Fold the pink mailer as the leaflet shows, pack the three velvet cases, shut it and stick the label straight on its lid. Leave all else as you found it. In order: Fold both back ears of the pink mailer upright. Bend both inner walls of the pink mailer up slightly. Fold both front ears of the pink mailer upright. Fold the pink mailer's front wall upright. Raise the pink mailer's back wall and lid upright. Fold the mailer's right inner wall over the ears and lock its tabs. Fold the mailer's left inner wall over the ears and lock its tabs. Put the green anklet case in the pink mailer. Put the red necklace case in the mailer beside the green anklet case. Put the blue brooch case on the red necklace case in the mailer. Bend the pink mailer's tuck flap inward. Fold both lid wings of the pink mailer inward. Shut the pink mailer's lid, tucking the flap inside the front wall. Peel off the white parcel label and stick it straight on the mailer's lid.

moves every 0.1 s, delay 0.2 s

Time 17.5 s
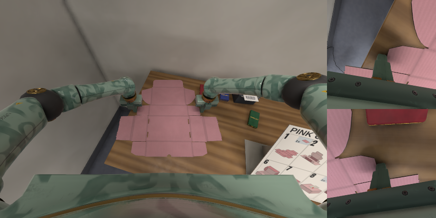C557 R559662347501600500600499496000e593562300 L459662350499600500600501497000e417574301 E500557

hold
R499499500
R498496500 L502497500
R496494501 L502494501
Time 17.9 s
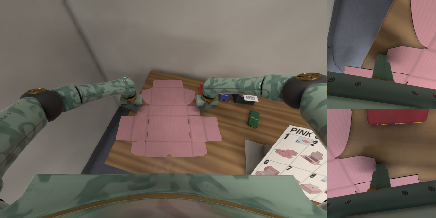C557 R559662346501600500600499496000e592562300 L459662350499600500600501497000e417574301 E500557

R492495504 L499494504
R488498509 L494497509
R484500514 L490499514
R482500516 L488500516
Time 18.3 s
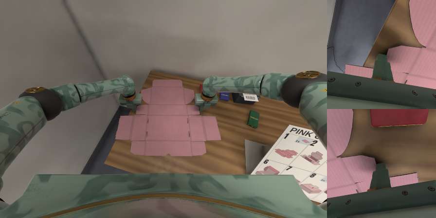C557 R557660348501600500600499496000e592562301 L457660351499600500600501497000e416573301 E500557

R484499513 L490499513
R488497509 L495497509
R491490504 L502489504
R491482501 L507482501
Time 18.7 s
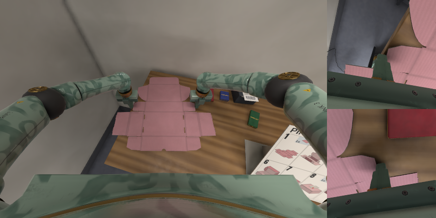C557 R552660354501600499600499496000e582564303 L452660358499600500600501497000e419573302 E500557

R488479500501499499500e500483506 L511479500501500501500e498486506
R486481500501499498500e494484507 L513480499500500503500
R489488500500500499500 L511488499
hold
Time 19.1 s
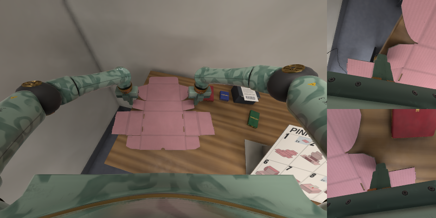C557 R549653355504600500600496497000e583560305 L454653358496600501600504497000e417569304 E500557

hold
R506513499500500509500 L494512500500500491500
R515523499500500517500 L485522500500500484500
R512523499500500515500 L488522500500500485500
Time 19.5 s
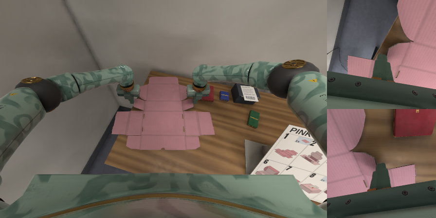C557 R548651355503600500600497497000e582557306 L455651358497600500600503497000e418567305 E500557

R505516500501500510500 L496515500501500489500
R499508500501500506500 L501509500501500494500
R496501500 L504502500500500497500
R494494500500500504500 L506493500500500496500
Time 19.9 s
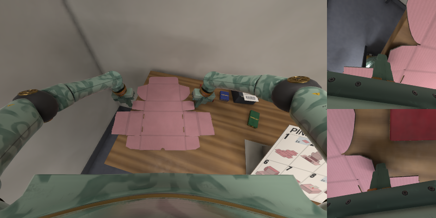C557 R552660355484599500599516497000e588566300 L451660358516599500599484497000e414574300 E500557

R493488500500500508500 L506488499500500493500
R491486499500500509500 L509485499500500491500
R488486499500500509500 L512485499500500491500
R483486500500500507500 L516486499500500493500
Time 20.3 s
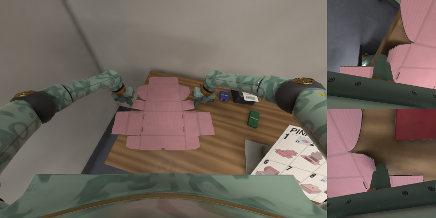C557 R549657355475597501597525497000e590566299 L453657358524597500597476497000e412574299 E500557

R479487500500500505500 L520488499500500495500
R477489500500500503500 L523489499500500497500
R476490500 L524489499
R474494499 L526493499
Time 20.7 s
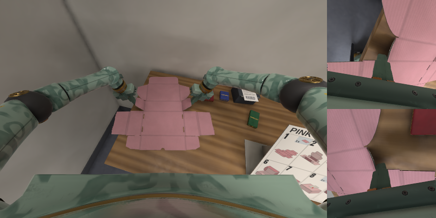C557 R542651355467594501594533497000e592565299 L461651358533594500594467497000e410573299 E500557

R472498499e483497508 L528498499
R472504500 L528504499
R473509501500500501500 L527509500500500499500
R476515500500500505500 L524515499500500495500
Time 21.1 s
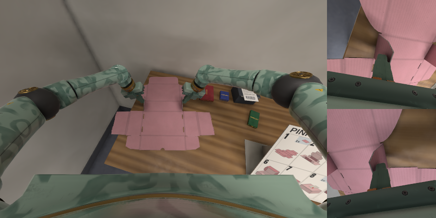C557 R530649355466594501594534497000e587563302 L473649358534594500594466497000e415573301 E500557

R480519500501500509500 L520519499500500491500
R487519499 L513518500
R493515499 L507515500500500498500
R497510500500500501500 L503511500
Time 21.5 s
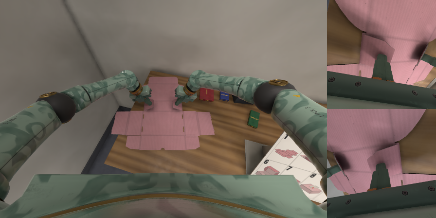C557 R520656356459591501591541497000e578570302 L482656357541591499591459497000e424578301 E500557

R499507500 L502506500
L501504500
R501504500500500499500 L499503500
R509496499500500497500 L491495499500500502500
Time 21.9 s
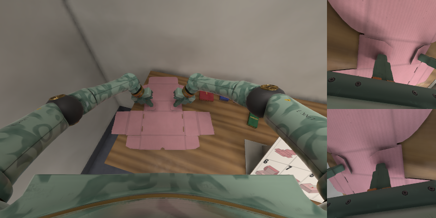C557 R519659357458591501590543497000e575574302 L484659358542591499591458497000e429580301 E500557

R520487499500500494500 L480486500500500506500e478485503
R532478499500500492500 L468477500501500509500
R541474498500500490500 L459475499500500510500
R546478496500500490500e530472500 L454479496500500510500
